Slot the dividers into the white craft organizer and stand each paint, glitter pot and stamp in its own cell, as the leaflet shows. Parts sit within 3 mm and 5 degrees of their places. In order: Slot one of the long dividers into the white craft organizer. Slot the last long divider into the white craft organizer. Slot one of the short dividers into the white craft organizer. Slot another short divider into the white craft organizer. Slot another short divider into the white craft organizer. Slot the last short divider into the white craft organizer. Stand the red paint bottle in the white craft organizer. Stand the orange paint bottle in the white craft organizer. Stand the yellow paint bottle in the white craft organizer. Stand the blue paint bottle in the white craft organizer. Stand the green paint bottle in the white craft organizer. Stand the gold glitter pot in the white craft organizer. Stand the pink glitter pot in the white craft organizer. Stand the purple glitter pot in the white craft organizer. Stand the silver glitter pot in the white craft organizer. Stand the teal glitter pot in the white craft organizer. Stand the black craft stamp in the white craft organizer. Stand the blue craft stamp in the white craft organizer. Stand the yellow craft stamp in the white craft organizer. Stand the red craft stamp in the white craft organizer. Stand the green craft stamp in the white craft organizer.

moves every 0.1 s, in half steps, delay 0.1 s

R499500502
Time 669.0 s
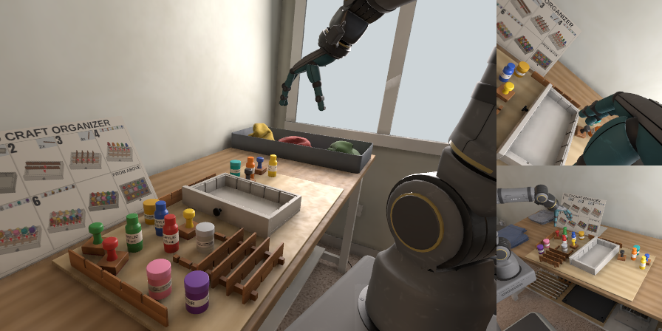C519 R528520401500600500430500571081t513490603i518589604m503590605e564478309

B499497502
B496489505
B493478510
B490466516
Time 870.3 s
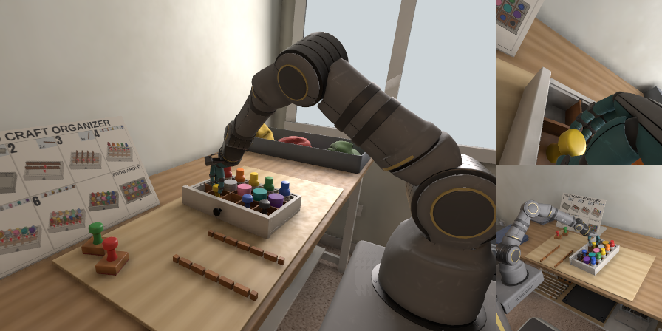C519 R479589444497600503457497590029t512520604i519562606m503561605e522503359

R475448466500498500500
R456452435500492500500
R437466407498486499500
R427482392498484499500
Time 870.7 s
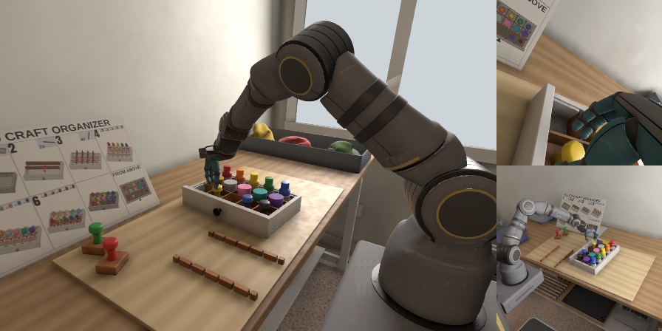C519 R475582438497600503455497589039t512513604i518565606m503565605e522500354

R421490386498482499500
R420496384499480497500e485500426
R420496384499480497500e484504428
R421500382499480497500e485508431
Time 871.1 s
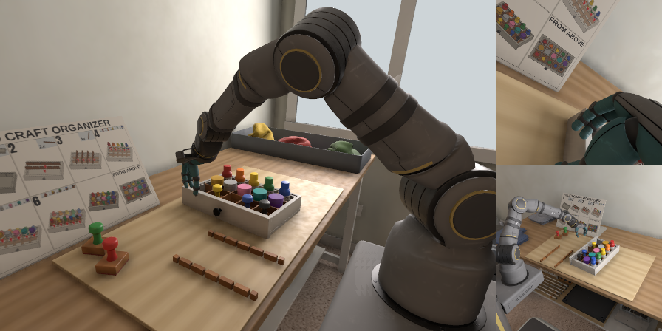C519 R462580420498600502446497584040t512513604i518565606m503565605e520499343

R421500382498480499500m500501500e487512436
R420502384498480499500
R420502384498480499500
R420502384498480499500
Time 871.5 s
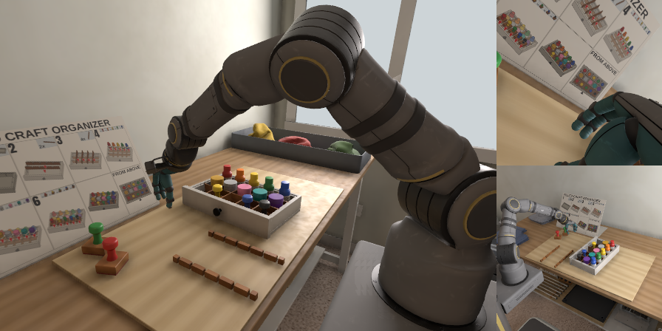C519 R449581401499600501437498578040t512513604i518565606m503566605e518500332

R422502385498480499500
R423502386499480497500
R432502399499482497500
R445502418498486499500
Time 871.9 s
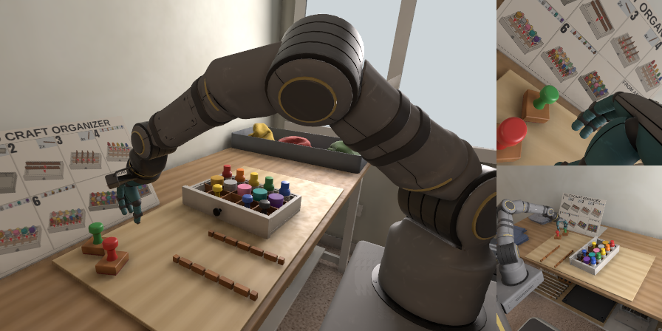C519 R437581382500600501429500570040t512513604i518565606m503566605e516504324

R462500445498490499500
R479500471
hold
R497500496
